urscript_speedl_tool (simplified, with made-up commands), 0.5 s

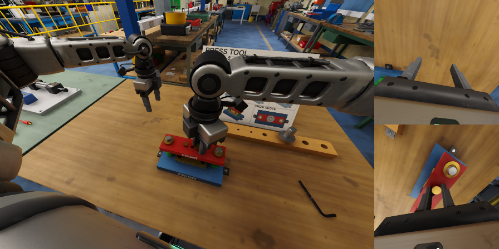R 35 299 204, -1 100 0, 48 1 -88, 23. L -142 316 433, 0 100 0, 28 0 96, 72. Base. Head 19 46. Camera 409, 0 72 70, 100 0 0

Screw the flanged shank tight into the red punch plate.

right: speedl(in_tool([0.009, 0.003, -0.052, 0.00, 0.00, -0.02]), a=5)
right: rq_move(144)
left: speedl(in_tool([0.000, 0.000, 0.000, 0.00, 0.00, 0.00]), a=5)
left: rq_move(88)
set_base([0.000, 0.000, 0.000])
set_head([0.00, 0.00])
